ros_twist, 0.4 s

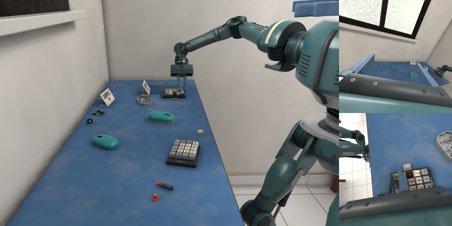R 211 -629 45, 28 50 -82, 87 -49 0, 17. L 428 96 431, 62 -78 -7, -78 -62 3, 110. Base. Camera 907 432 444, -47 -80 -38, -86 51 0

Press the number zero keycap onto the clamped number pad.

right_twist: {linear: {x: -0.001, y: -0.002, z: -0.001}, angular: {x: 0.00, y: 0.00, z: 0.00}}
right_gripper: {position: 0.032}
left_twist: {linear: {x: 0.000, y: 0.000, z: 0.000}, angular: {x: 0.00, y: 0.00, z: 0.00}}
left_gripper: {position: 0.110}
cmd_vel: {linear: {x: 0.000, y: 0.000}, angular: {z: 0.000}}
